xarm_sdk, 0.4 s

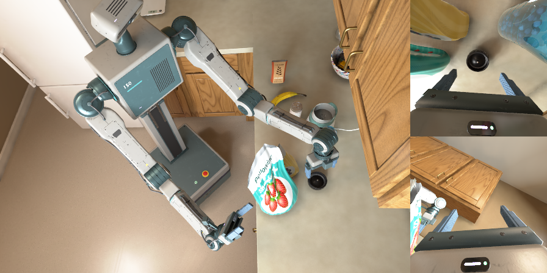R 759 -90 1172, 22 58 78, 39 -79 48, 101. L 811 290 1035, 18 -5 -98, 35 94 1, 101. Camera 950 -231 2242, -44 21 -87, 66 74 -15
right.set_servo_cartesian([759.2, -89.9, 1172.2, 31.6, -23.4, -167.5])
right.set_gripper_position(780)
left.set_servo_cartesian([811.5, 289.6, 1035.2, 179.2, 10.5, 159.3])
left.set_gripper_position(780)

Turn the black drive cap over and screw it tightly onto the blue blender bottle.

right.set_servo_cartesian([762.5, -84.4, 1171.3, 30.9, -23.2, -167.8])
left.set_servo_cartesian([812.7, 290.8, 1026.9, 179.9, 10.2, 161.8])
